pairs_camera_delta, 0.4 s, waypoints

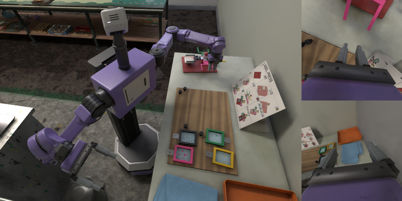R -146 225 544, 90 44 5, -33 72 -61, 94. L 452 -235 1255, 5 63 77, 99 -13 4, 27. Base. Camera 986, -5 -63 -77

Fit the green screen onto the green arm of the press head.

R: position x=+0 y=+0 z=+0 | L: position x=-6 y=+137 z=-82 rotation rx=+0.3 ry=+4.9 rz=+5.9 | base forward=+0 left=+0 turn_left=+0.0
